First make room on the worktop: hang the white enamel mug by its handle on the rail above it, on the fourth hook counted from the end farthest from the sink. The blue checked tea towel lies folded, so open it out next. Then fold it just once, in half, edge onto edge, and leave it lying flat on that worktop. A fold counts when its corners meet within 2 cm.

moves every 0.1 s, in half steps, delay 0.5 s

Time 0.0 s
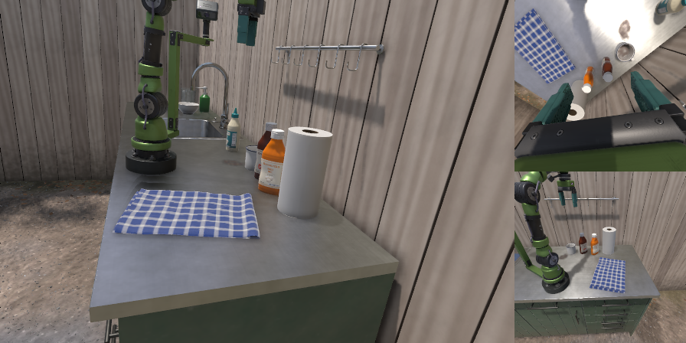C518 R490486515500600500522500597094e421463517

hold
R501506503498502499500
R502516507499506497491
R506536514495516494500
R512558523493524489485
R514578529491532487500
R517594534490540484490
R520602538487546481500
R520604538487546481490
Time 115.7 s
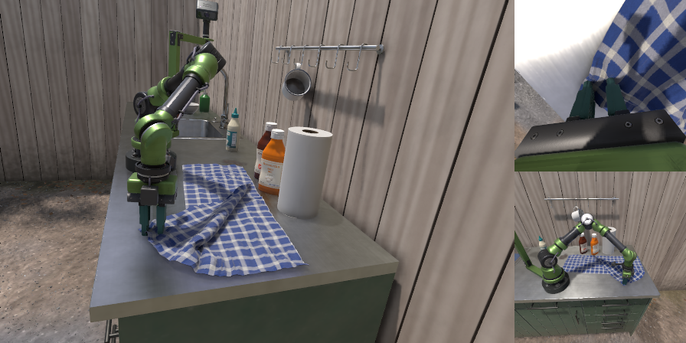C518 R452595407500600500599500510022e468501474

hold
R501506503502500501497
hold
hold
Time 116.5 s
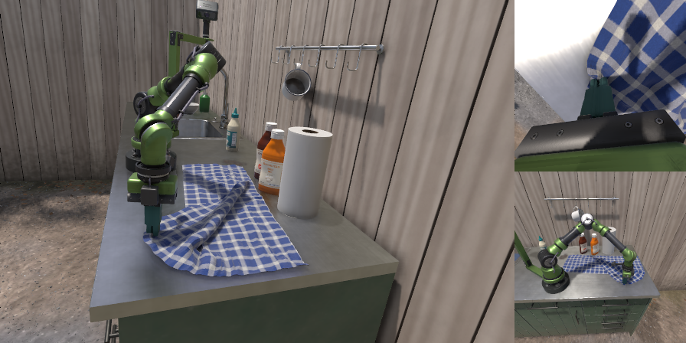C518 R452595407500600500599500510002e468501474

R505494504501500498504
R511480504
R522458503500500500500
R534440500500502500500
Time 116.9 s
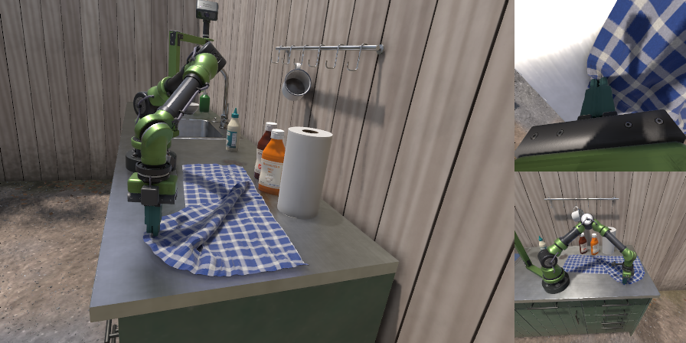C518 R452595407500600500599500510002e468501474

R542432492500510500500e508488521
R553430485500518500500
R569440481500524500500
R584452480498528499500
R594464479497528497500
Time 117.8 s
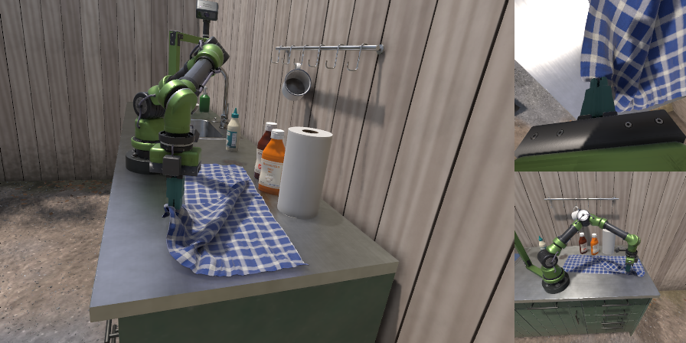C518 R471573403500600499600500493002e470499480

R601532479483526480500
R596546480483522480500
R589556482483520480500
R576564484485514481500
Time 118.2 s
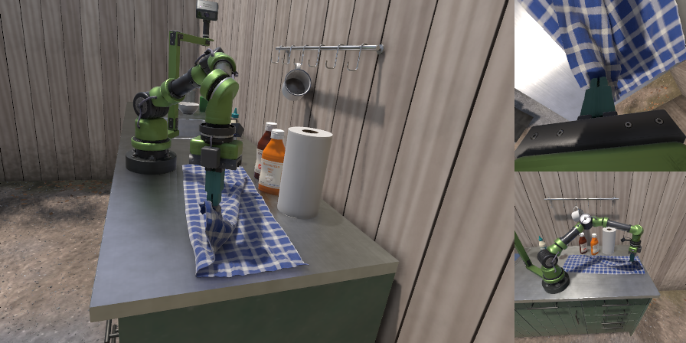C518 R491570400504600495597495475002e475507479

R561566485488508484500
R539552489491506489500e514540502
R519534493
R507516498
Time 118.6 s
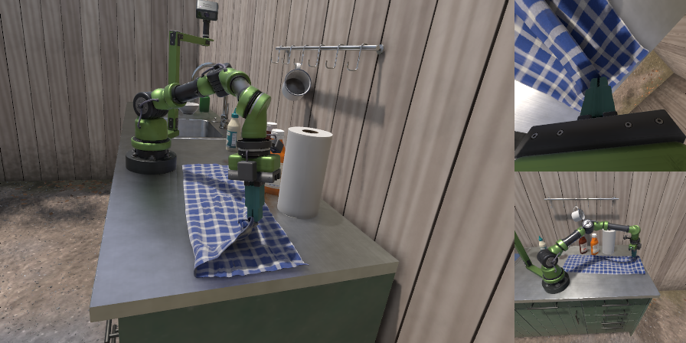C518 R514579395516597481588477458002e480516479

hold
hold
R498498499498500499532
hold
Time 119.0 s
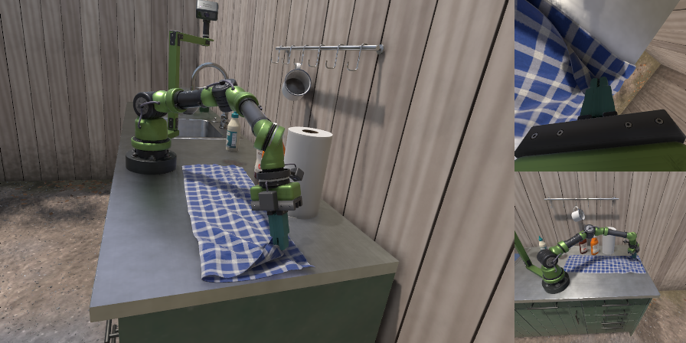C518 R524590393522594474584468456002e483525479

R500498500
R502496501
R500496500
R500494500
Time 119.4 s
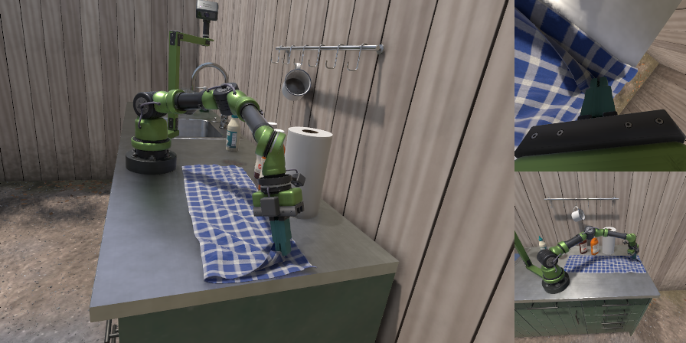C518 R524591393523594474584467456002e483525480

R497488501
R492478504
R482464509502500501500
R472456515505500504494
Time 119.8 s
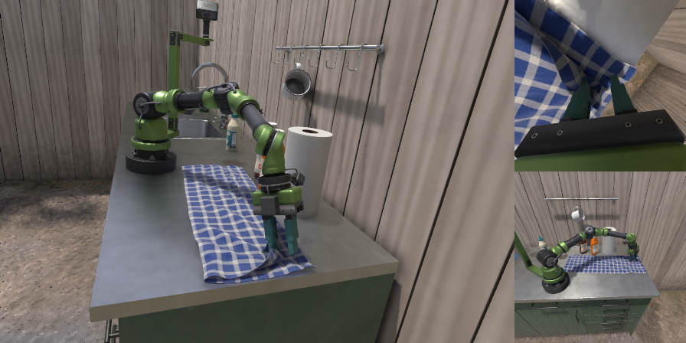C518 R524590393523594473584467456034e483524480

R460470521511500512500
R450492526516500515500
R457502524517500514494
R472504516512500510494
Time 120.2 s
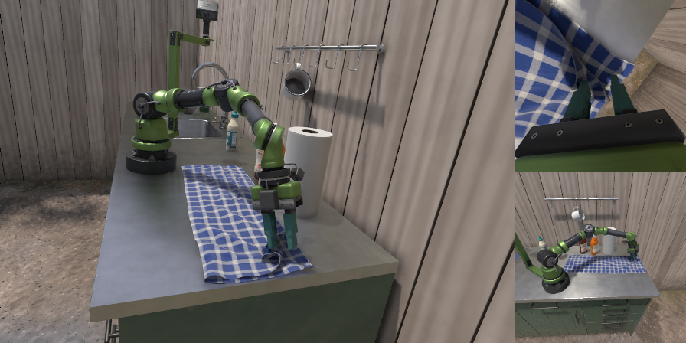C518 R521584395522594474584468456034e483520482

R485504508505500506494
R495502503501500503494
R500500500502500501494
R501500498500500500494
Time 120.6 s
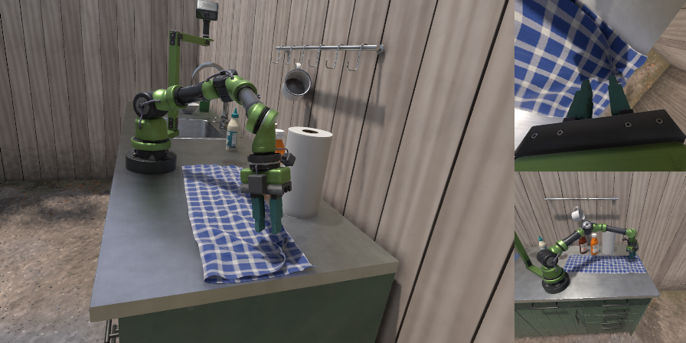C518 R513582399514598483586479453024e482516482

R501502498499496502500
R508504496495482503500
R514506490492468504500
R521508486490456505500
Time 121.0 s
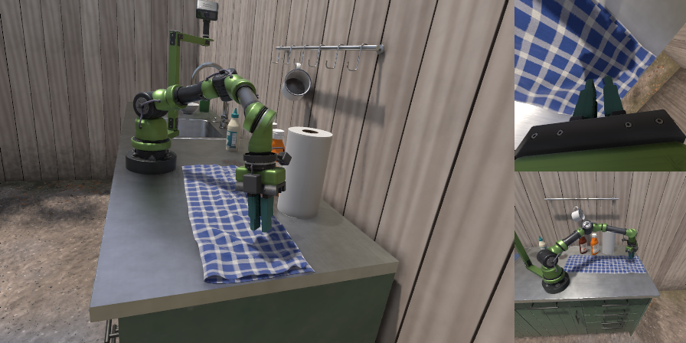C518 R511582400512598486586483453012e481516482

R522510482487450507500e498516487
R524510482487448507500
R524510482487448507500
R524510482487448507500
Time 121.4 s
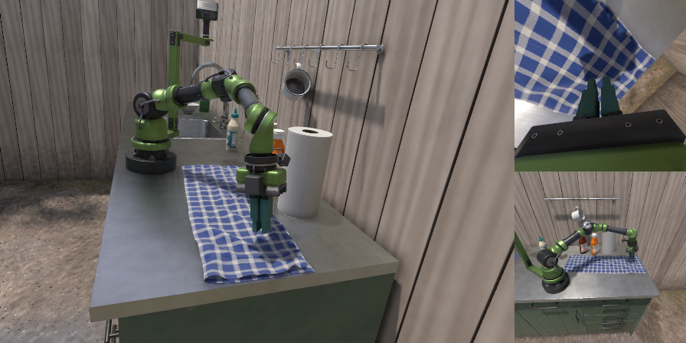C518 R513583399512598484592483465010e481516481

R524510484487448507500
R524510484487448507500
R524510482487448507500
R524510484487452507500
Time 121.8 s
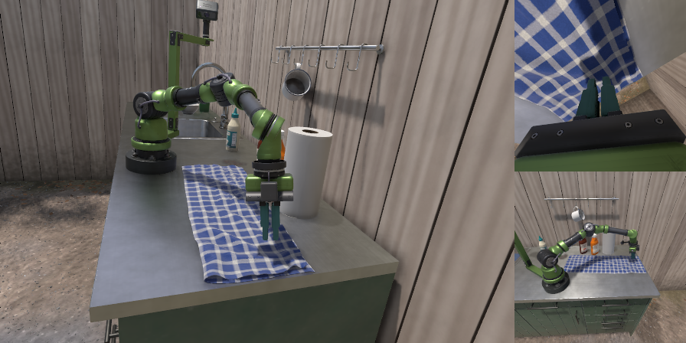C518 R518585395514597480599487504010e480519478

R521512486490460505500
R516516488492472504500
R513520491496484501500
R512520495498494499500
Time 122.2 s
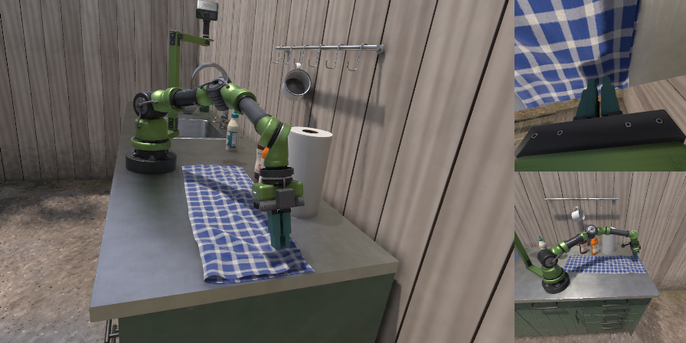C518 R523587391517596477590494543010e478522473

R509520497500498500500
R511512499
R511504499
R513500500
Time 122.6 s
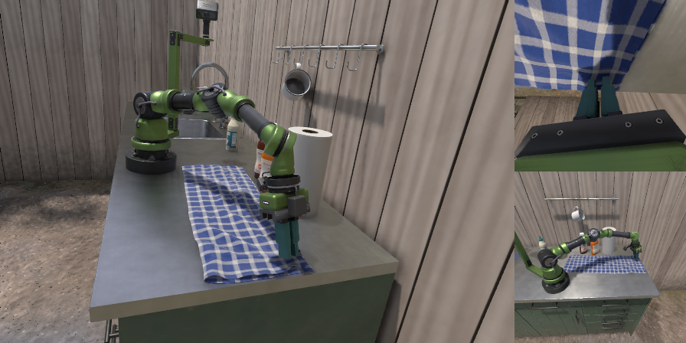C518 R527591389520595476578500563010e476527469

R515500500
R515500500
R511498499
R506490500
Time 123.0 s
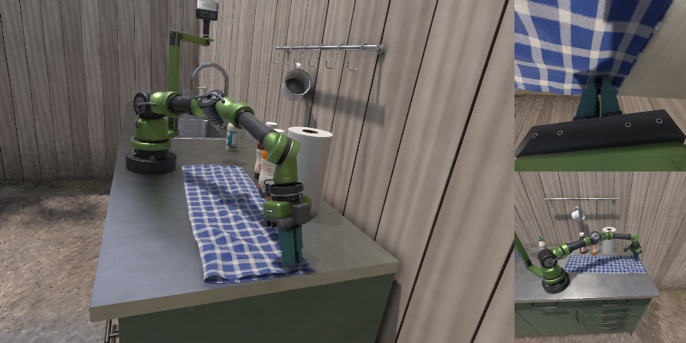C518 R529593388520595476577500563010e475531467

R503478499
R495460503
R487450509502500501500
R472456516505500504500
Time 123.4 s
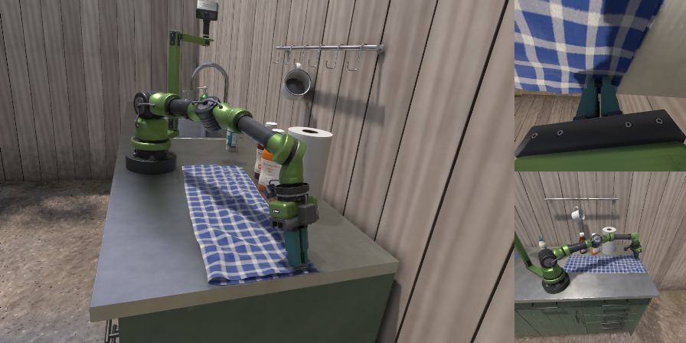C518 R532593389519595476577500563010e473535463

R455466524506500506500e525436549
R446470532506500506500
R441472534506500506500
R439474534508500507500
